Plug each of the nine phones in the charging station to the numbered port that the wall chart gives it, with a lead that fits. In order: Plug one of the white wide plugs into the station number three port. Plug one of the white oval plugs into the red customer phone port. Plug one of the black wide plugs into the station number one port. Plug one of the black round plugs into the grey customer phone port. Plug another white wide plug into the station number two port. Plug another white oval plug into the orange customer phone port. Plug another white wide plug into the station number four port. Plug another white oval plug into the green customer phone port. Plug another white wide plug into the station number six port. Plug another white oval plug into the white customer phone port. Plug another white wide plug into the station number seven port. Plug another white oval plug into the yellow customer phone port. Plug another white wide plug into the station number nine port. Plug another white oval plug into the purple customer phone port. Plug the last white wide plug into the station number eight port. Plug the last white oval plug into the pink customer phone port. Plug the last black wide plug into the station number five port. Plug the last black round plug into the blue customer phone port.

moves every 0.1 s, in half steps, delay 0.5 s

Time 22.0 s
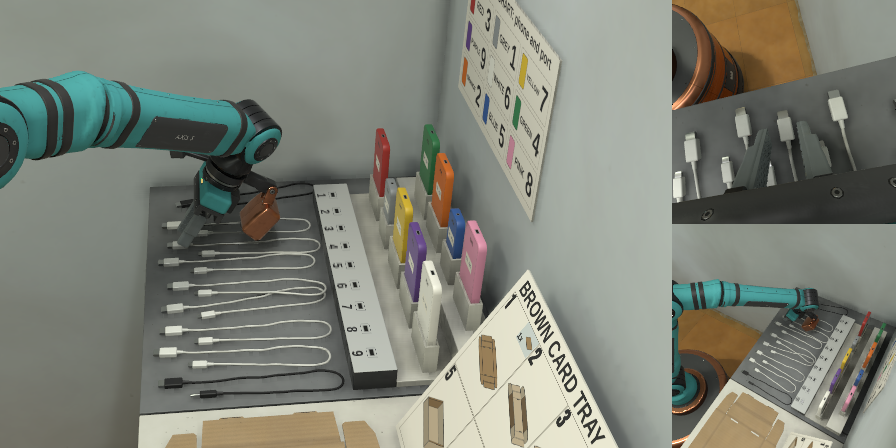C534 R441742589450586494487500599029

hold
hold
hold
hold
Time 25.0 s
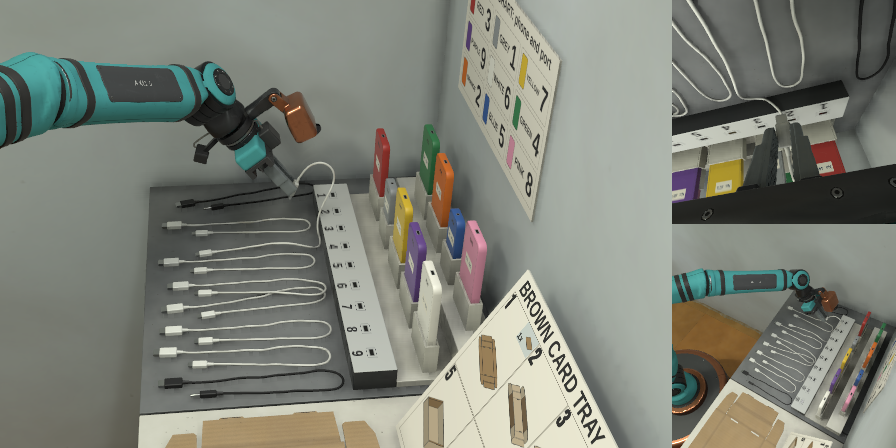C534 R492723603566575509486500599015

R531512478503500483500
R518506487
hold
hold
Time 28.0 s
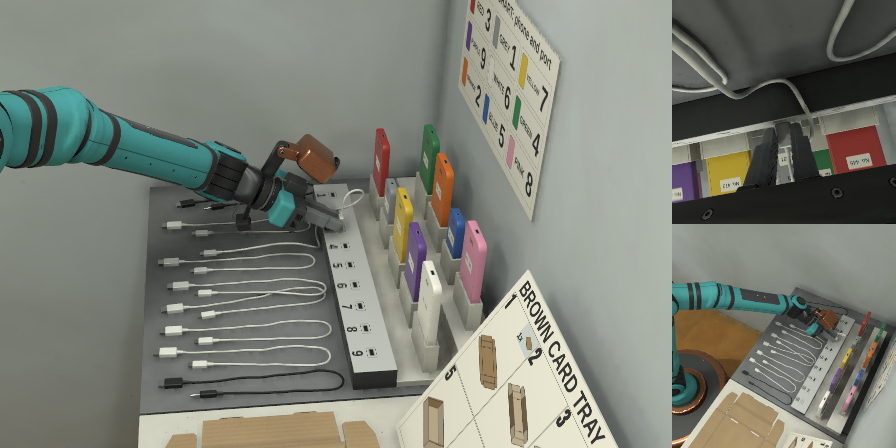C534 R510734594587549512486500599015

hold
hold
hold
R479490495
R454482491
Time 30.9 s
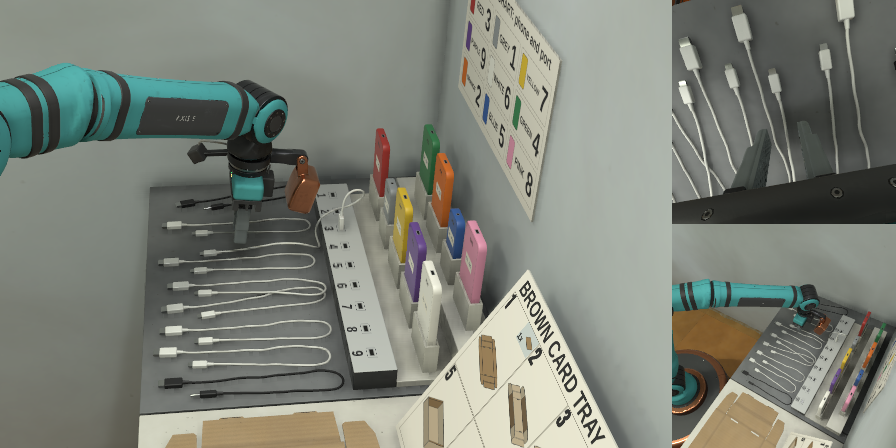C534 R465737585481598498486500599030

R489498495498500511500
hold
R498498497500500503500
hold
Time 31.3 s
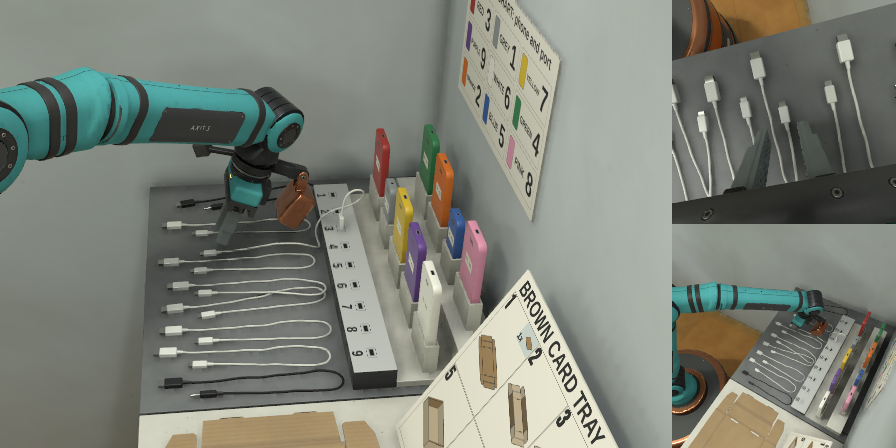C534 R458736584460591495486500599030

R499498498
R499498498500500500490
R496508498
R491522501
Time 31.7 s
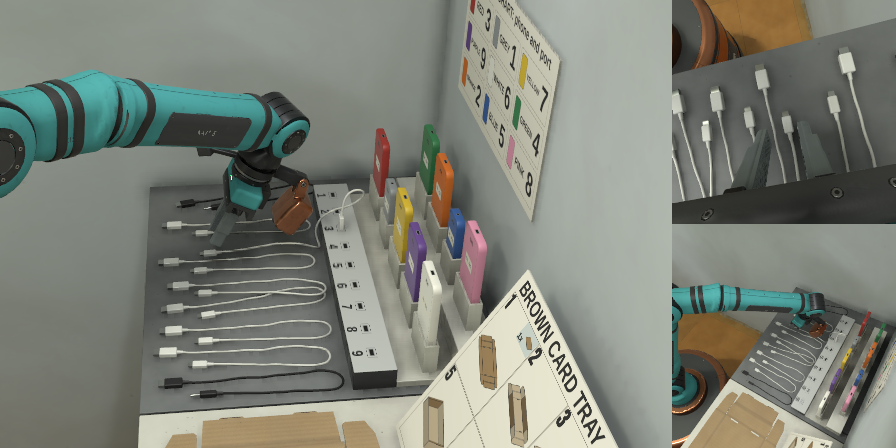C534 R457736583455589494486500599030

R490530502
R491530501
R493526500
R493524497
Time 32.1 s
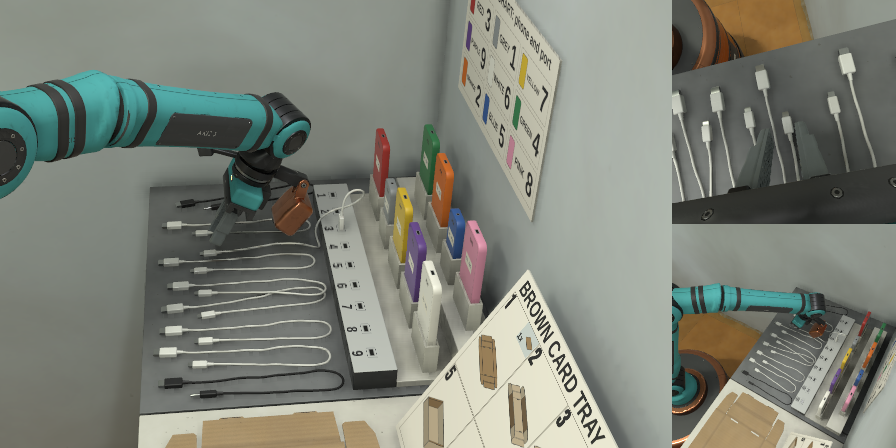C534 R457737583455589494486500599020

R495516496
hold
R499500498
R499500498500500500481
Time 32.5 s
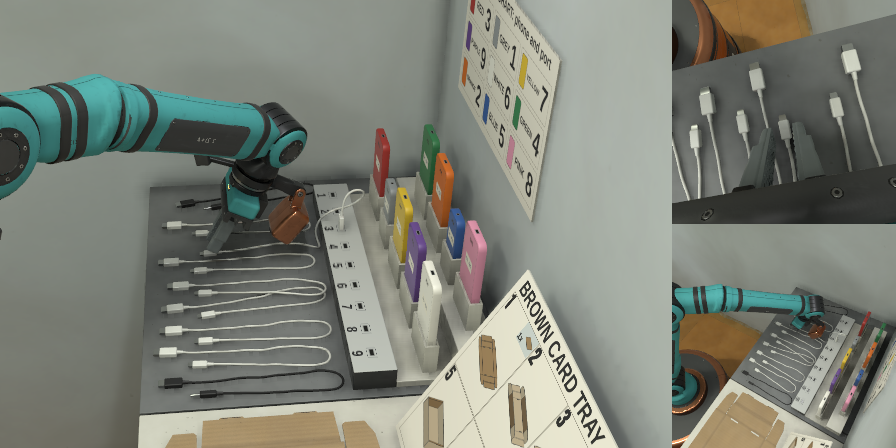C534 R455742584455589494486500599020

hold
hold
hold
hold
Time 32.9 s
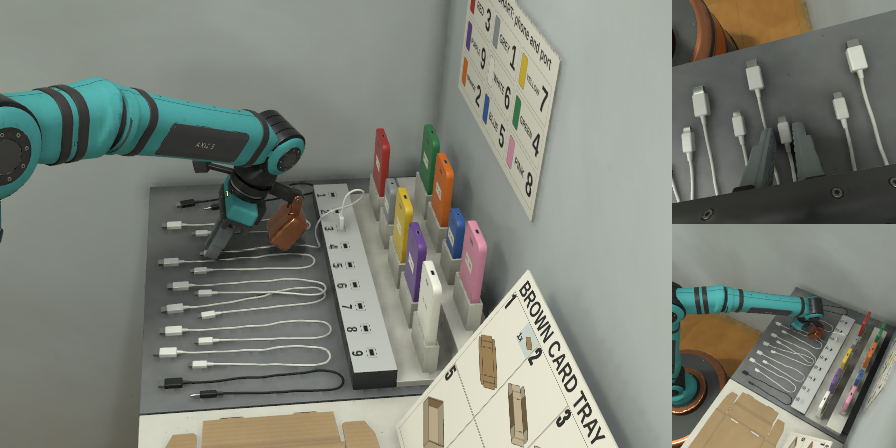C534 R455744584455589494486500599019

hold
R506478501502500489500
R517456503504500478500
R536428509506500467500
R555416515507500461500
R578412524506500457500
R589412530507500454500
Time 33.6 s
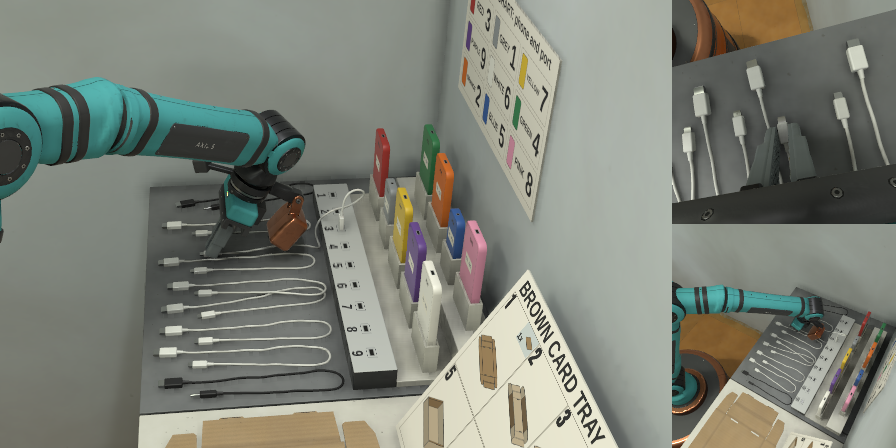C534 R455744584456589493486501599011

R599412533507500454500
R600410535508500455500
R600410535508500455500
R597410534507500454500
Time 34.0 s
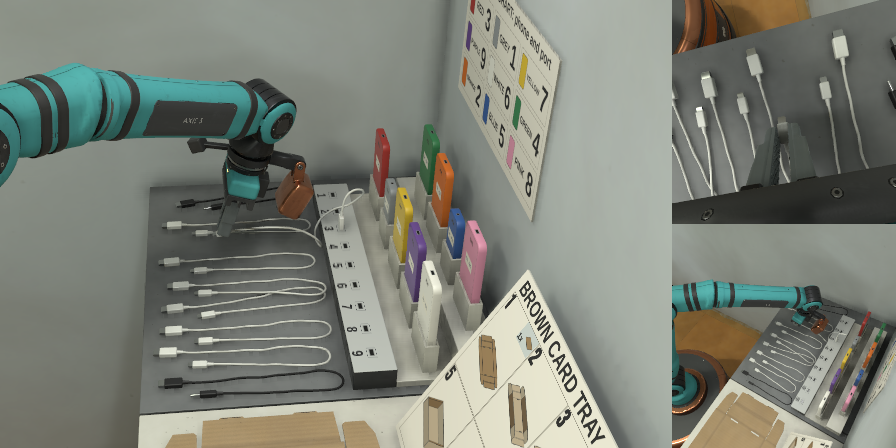C534 R463731586477597497486500599011

R593418532507500454500
R587426530507500454500
R578438528507500454500
R570448524508500453500
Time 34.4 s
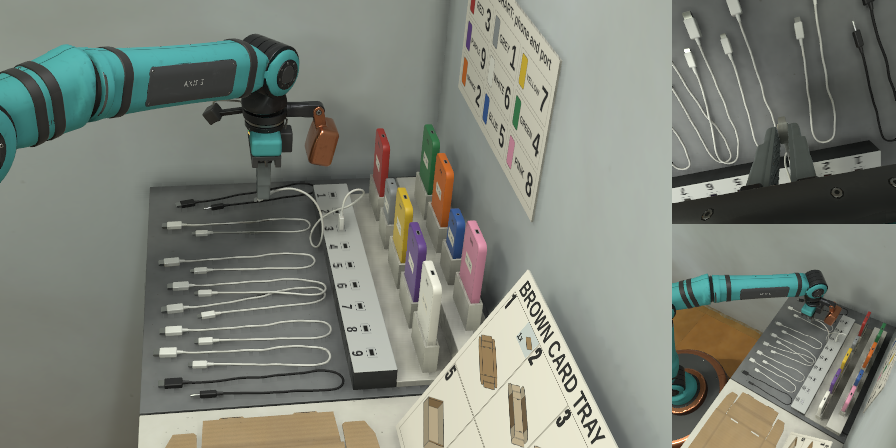C534 R481715593504600501486500599011

R561460521508500453500
R554468518508500453500
R549474517507500454500
R547476518507500454500
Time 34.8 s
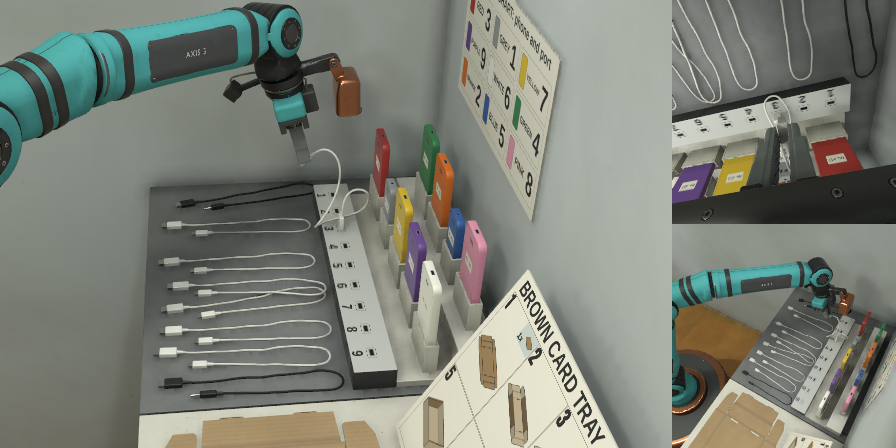C534 R497702598531595504486500599011

R546476517507500454500
R548478520507500454500
R553488534507500454500
R557502550506500457500
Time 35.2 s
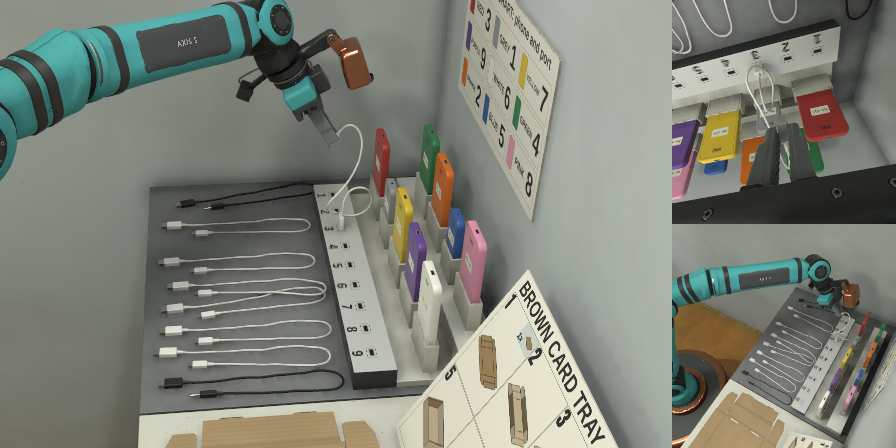C534 R508696602556582508486500599011

R554518563506500464500
R546522563505500472500
R534520549503500481500
R524514534501498487500
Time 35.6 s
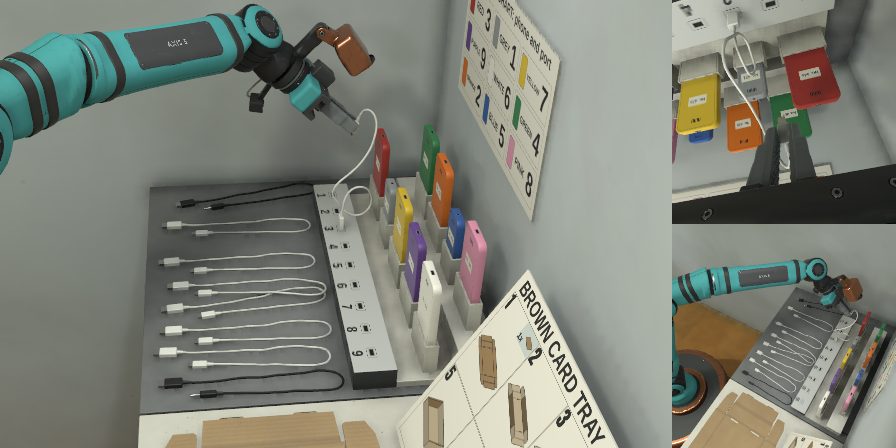C534 R516692606577563511486500599011

R513504518
R505500507500500497500
hold
R499498496
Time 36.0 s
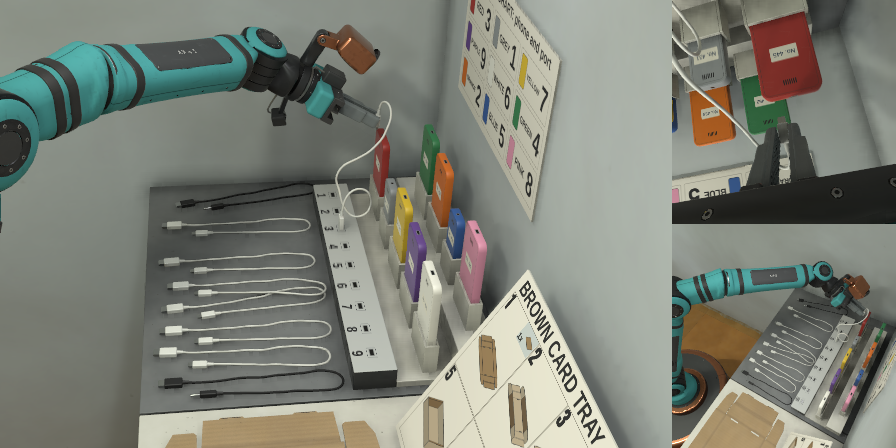C534 R525696617587547512487500599011

hold
hold
hold
hold
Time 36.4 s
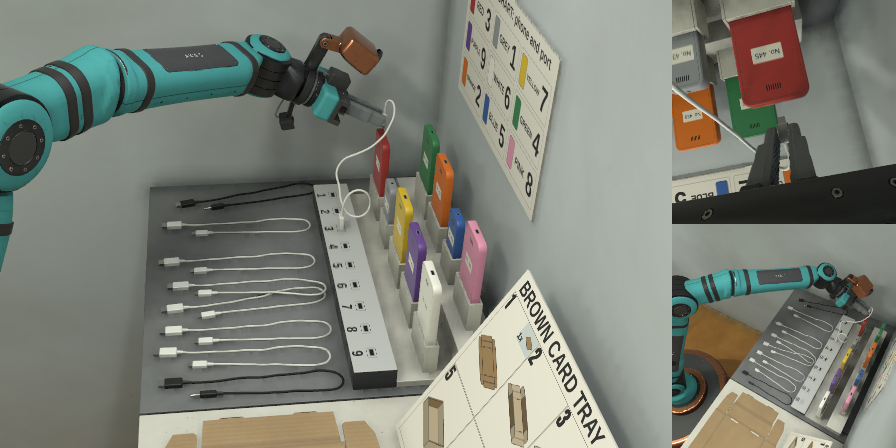C534 R527697620589545512486500599011

R500498497
R502502496
R502506496
R502510496
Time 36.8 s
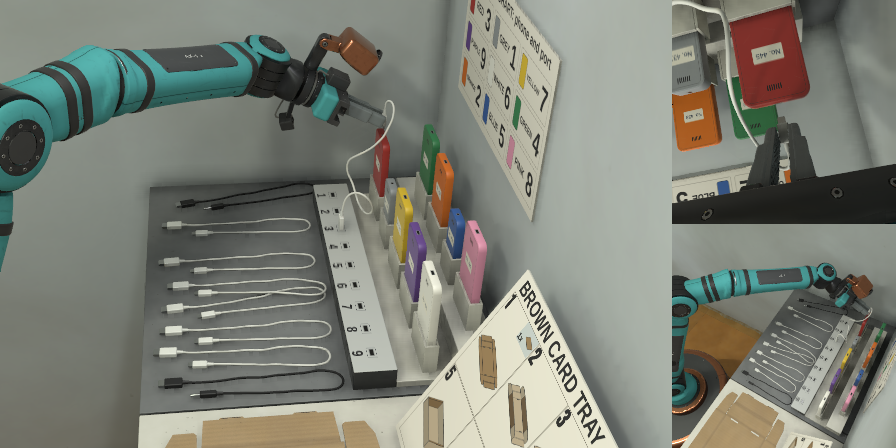C534 R527697620589545512486500599011

R500510497
R500510497
R499510498
R499510498
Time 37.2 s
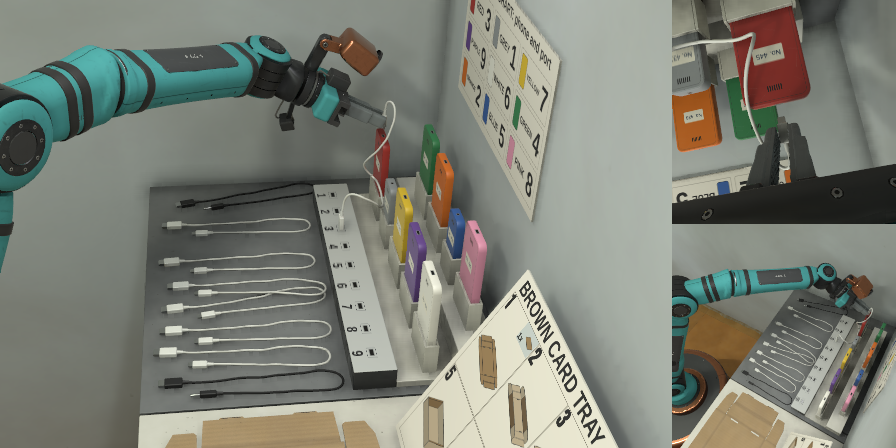C534 R527698620589545512486500599011

R499510498
R500512497
R500514497
R500516497
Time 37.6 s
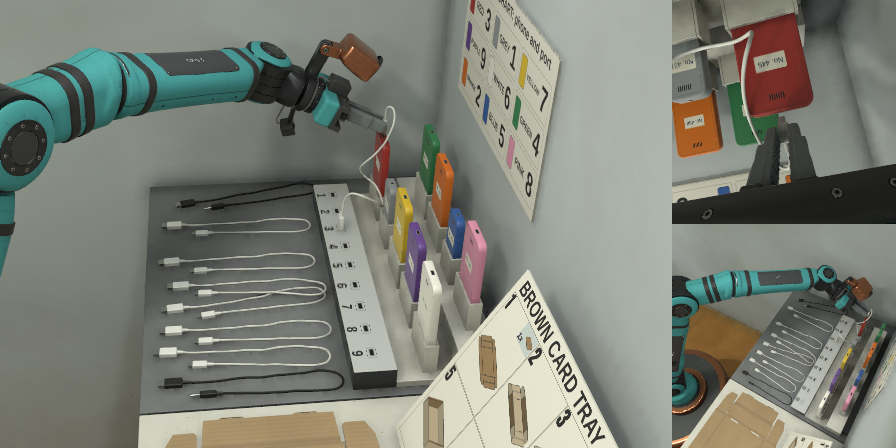C534 R527700620589545512486500599011

R500518497
hold
R502514496
R502498499500500503500
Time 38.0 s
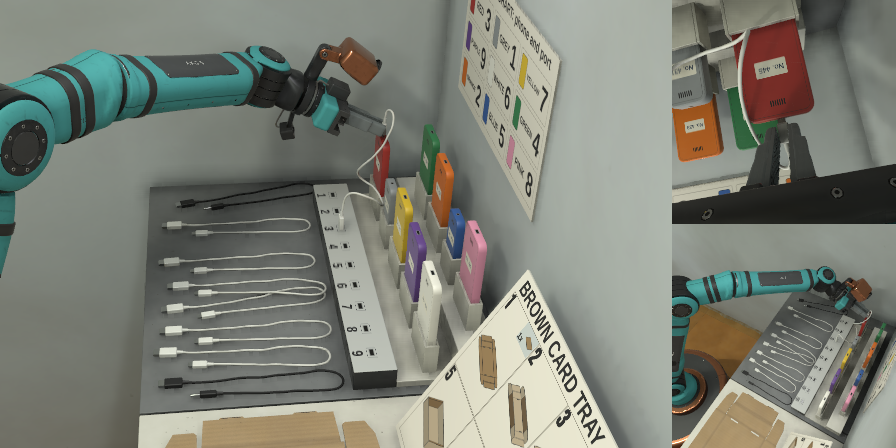C534 R527701620589544512486500599011

hold
hold
R499498496
hold
